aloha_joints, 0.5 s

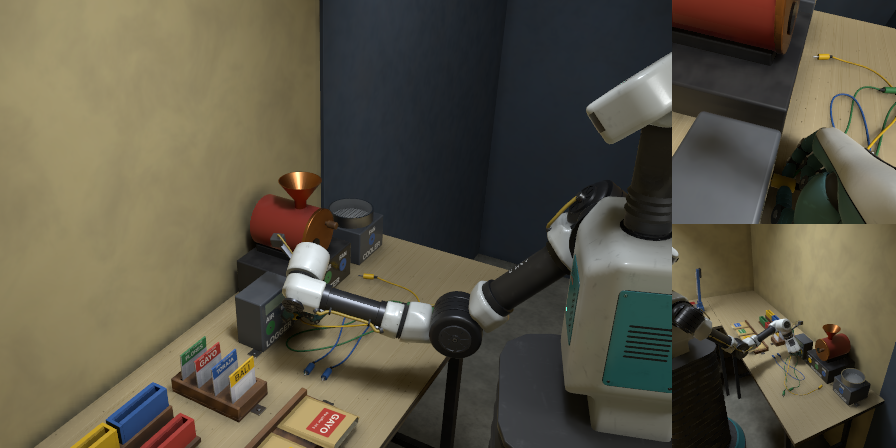R joints 38 1 65 -25 -92 124, 597 -324 861, 49 10 -87, -41 -85 -33, 1, tips 16 36 105, 18 58 107, 6 45 63, -10 43 56, -22 42 51. Torso joints 364. Base. Camera 224 895 1782, 19 -86 -47, -98 -22 0
[0.659, 0.017, 1.130, -0.430, -1.600, 2.160, 0.01, 0.016, 0.036, 0.105, 0.018, 0.058, 0.107, 0.006, 0.045, 0.063, -0.010, 0.043, 0.056, -0.022, 0.042, 0.051, 0.364, 0.000, 0.000, 0.000]

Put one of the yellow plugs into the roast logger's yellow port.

[0.692, 0.019, 1.082, -0.425, -1.570, 2.161, 0.00, 0.022, 0.060, 0.089, 0.024, 0.034, 0.089, 0.006, 0.045, 0.064, -0.010, 0.043, 0.056, -0.021, 0.041, 0.052, 0.364, 0.000, 0.000, 0.000]
